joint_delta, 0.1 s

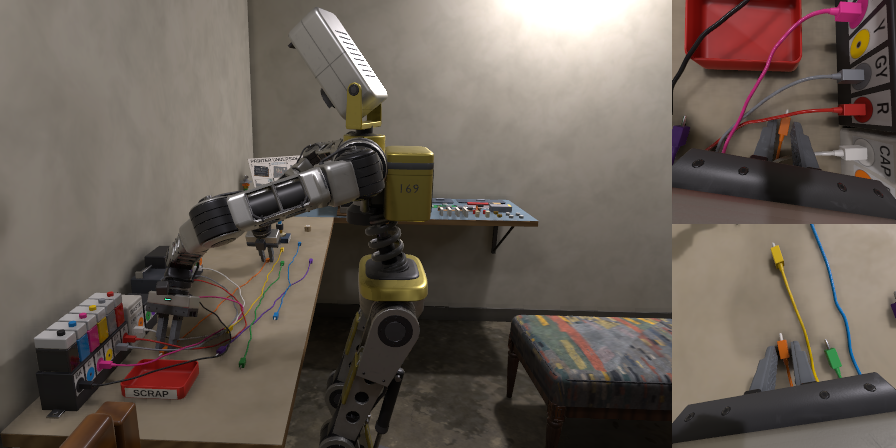R joints 74 62 -113 97 -121 74 -36, 378 -425 17, -4 -42 -91, -100 10 0, 21. L joints 75 24 -111 76 -116 79 -40, 492 213 17, 9 41 -91, 98 -22 0, 21. Torso joints 453. Base. Camera 44 1190 579, 5 -96 -26, -100 -6 1

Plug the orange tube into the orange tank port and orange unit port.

R500500500500500500500479 L500500500500500500500479 B500500500
